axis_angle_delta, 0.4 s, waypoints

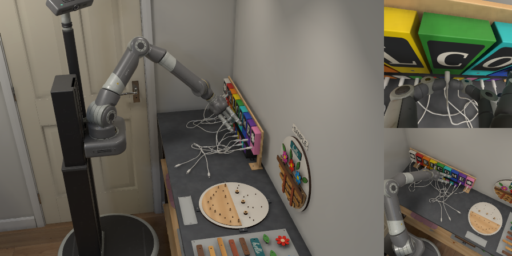R 768 144 973, 66 -8 -75, -3 -100 8, 5, tips 0 -16 158, 30 127 155, 0 11 159, -30 124 157. Base. Camera 215 -1890 2144, 13 85 -50, 99 -16 -1

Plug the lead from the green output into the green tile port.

position: 0.0 -0.1 0.1; rotation: -0.25 -0.50 -0.83 0.3; gripper: 0.8; thumb: 0.0 -0.3 0.0; index: 0.0 0.0 0.0; middle: 0.0 0.2 0.0; ring: 0.0 0.1 -0.1
base: 0.0 0.0 0.0
